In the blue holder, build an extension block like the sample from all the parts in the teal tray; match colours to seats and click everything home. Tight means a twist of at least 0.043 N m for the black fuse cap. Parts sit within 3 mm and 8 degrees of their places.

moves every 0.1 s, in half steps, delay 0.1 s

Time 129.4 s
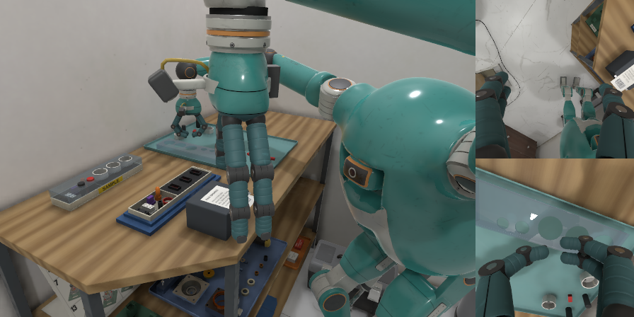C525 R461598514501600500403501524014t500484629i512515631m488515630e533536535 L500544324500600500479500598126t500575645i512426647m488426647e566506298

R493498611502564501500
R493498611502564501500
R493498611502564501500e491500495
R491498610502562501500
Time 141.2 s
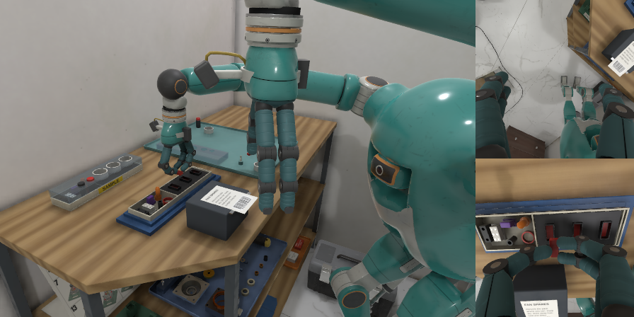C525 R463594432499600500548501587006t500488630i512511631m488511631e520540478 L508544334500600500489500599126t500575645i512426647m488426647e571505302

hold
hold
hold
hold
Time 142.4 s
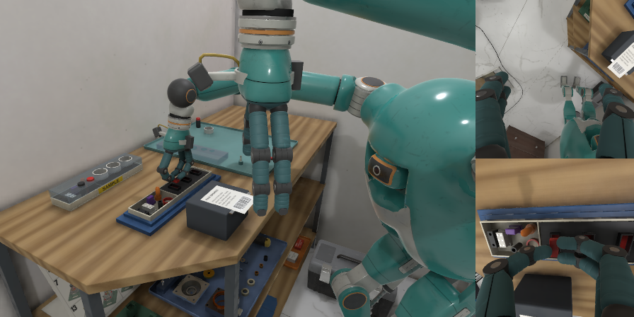C525 R460600431487599490547515587006t500488630i512511631m488511631e521543489 L507544334500600500489500599126t500575645i512426647m488426647e571505302

hold
hold
hold
R498502499499500502500
R496504498496500503500
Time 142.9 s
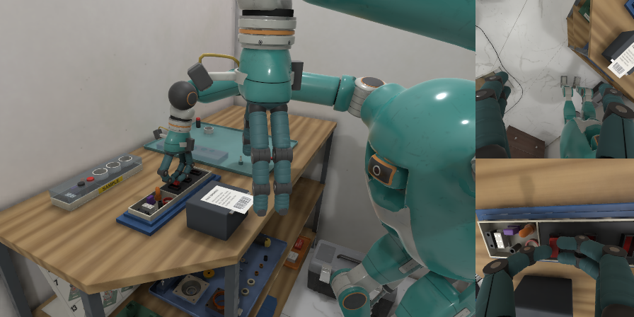C525 R460601431486598489547516587006t500488630i512511631m488511631e521544490 L507544334500600500489500599126t500575645i512426647m488426647e571505302

R496506500
R498506499
R503504499
R504504500
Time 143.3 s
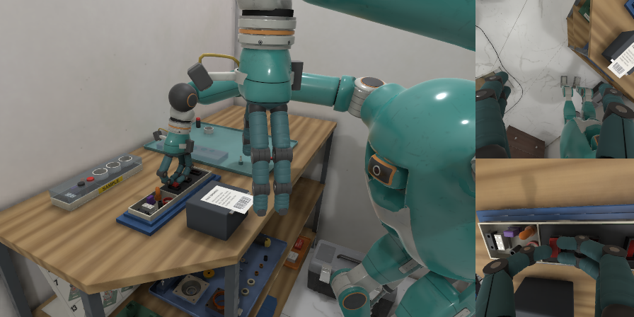C525 R460602431485598488547518586006t500488630i512511631m488511631e521545490 L507544334500600500489500599126t500575645i512426647m488426647e571505302

R505504503
R505506503
R500506500506502492500
R496504498513502484500
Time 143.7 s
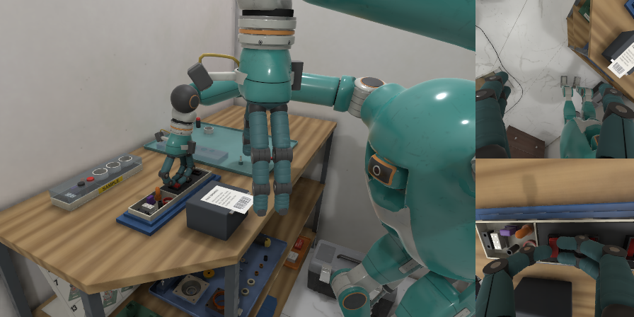C525 R461603431486598488547517586006t500488630i512510631m488510631e522545491 L507544334500600500489500599126t500575645i512426647m488426647e571505302

R496504495514500482500
R496502498513500484500
R498500499510500489500
hold
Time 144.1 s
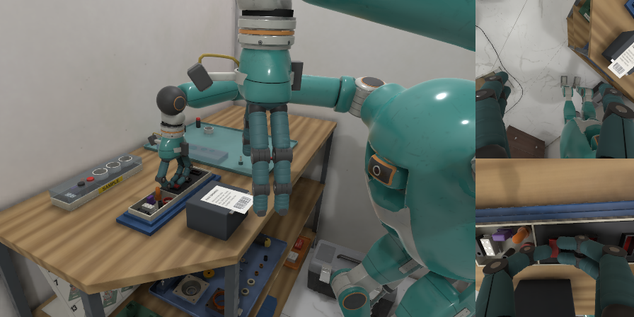C525 R460604431499600498549502587006t500488630i512510631m488511631e519546478 L507544334500600500489500599126t500575645i512426647m488426647e571505302

hold
hold
R500502500
R500504500t500508495i500493496m500494497
Rt500503498i500498499m500498499
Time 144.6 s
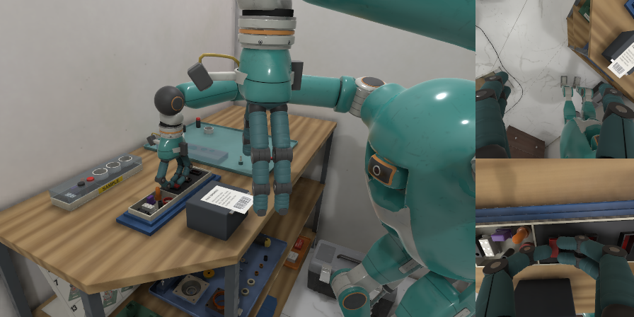C525 R460604431499600499549502587006t500488630i512510631m488511631e519545478 L507544334500600500489500599126t500575645i512426647m488426647e571505302

Rt500499500i500501500m500501500
Rt500498500i500502500m500502500
Rt500496500i500504500m500504500
Rt500495500i500505500m500504500
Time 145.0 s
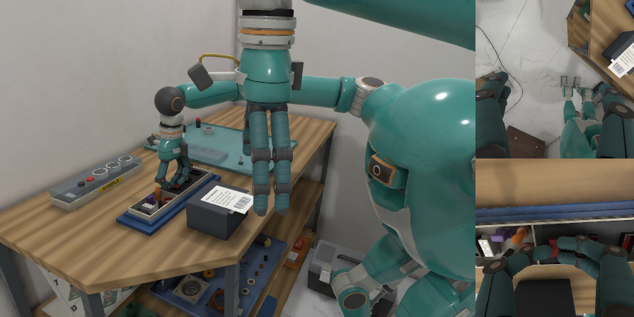C525 R460604431499600499549502587007t500487630i512511631m488512631e519546478 L507544334500600500489500599126t500575645i512426647m488426647e571505302

hold
Ri500503500
Ri500501500
Rt500501500
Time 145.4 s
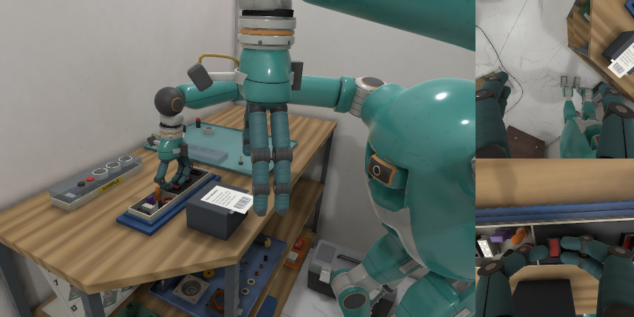C525 R460604431499600499549502587014t500483630i512515631m488515631e519546478 L507544334500600500489500599126t500575645i512426647m488426647e571505302

Ri500499500
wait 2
R500478500
R503460504
R522458527500494500500
R544474554498488499500e517474585
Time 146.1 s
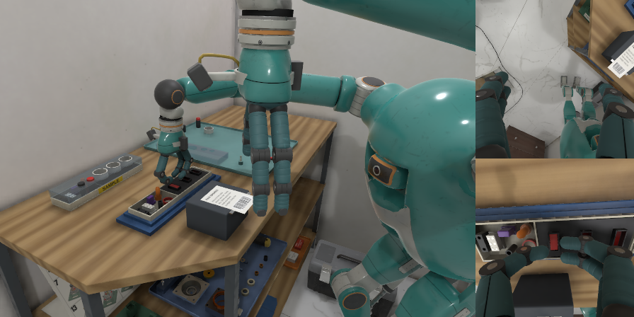C525 R461599432499600499548502587014t500484630i512515631m488515631e519544478 L507544334500600500489500599126t500575645i512426647m488426647e571505302

R556488576498478499500
R560498580500468500500
R563504579501464498500
R564504578501462498500
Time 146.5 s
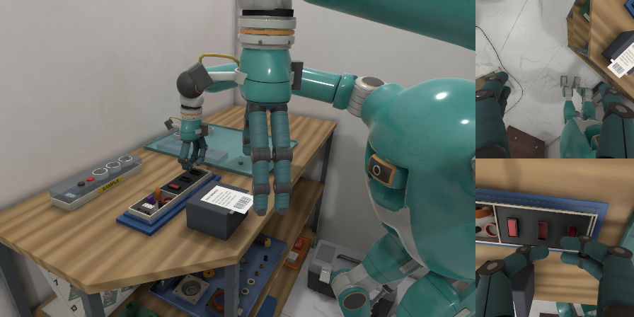C525 R473597448498600498531502595014t500484630i512515631m488515631e525540499 L507544334500600500489500599126t500575645i512426647m488426647e571505302

R564506578501462498500
R561504578501464498500
R561504578501464498500
R561504578501462498500
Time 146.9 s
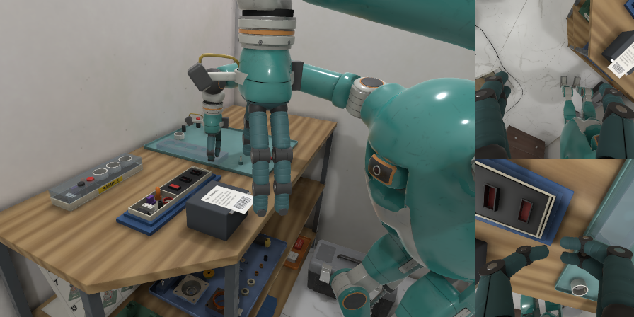C525 R487598465499600499504501600014t500484630i512515631m488515631e535539518 L507544334500600500489500599126t500575645i512426647m488426647e571505302

R561504578501462498500e568482564
R563504579501464498500
R563504579500464500500
R561506578500462500500
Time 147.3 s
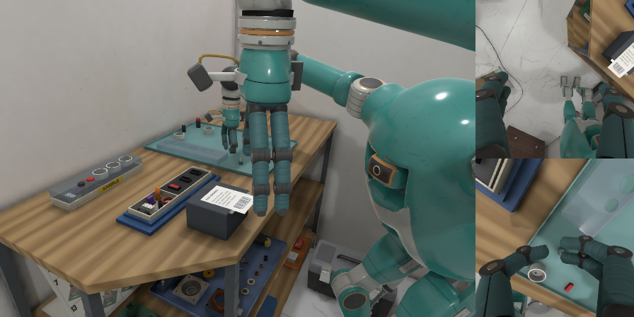C525 R500599482500600499476501597014t500484630i512515631m488515631e550536533 L507544334500600500489500599126t500575645i512426647m488426647e571505302

R560506576503464499500
R559506573503468499500
R552510565501478498500
R542514553500488500500
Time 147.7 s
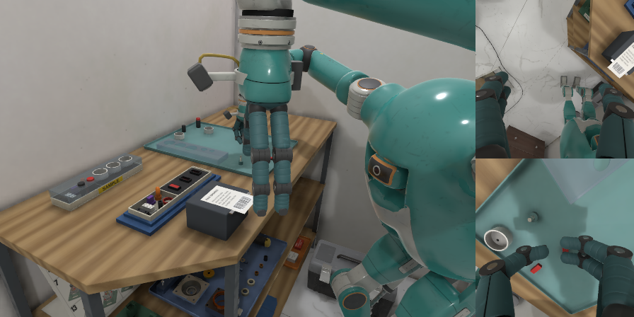C525 R513600498499600500453500588014t500484630i512515631m488515631e569533543 L507544334500600500489500599126t500575645i512426647m488426647e571505302

R525522535500494500500
R511526517
R503518504
R500508500
